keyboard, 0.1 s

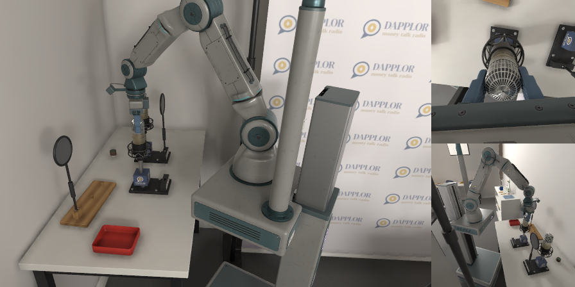R -273 507 1075, -1 100 0, -20 0 98, 47. Base. Camera 786, 2 47 88, 100 -4 0

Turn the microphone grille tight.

> e9 x6
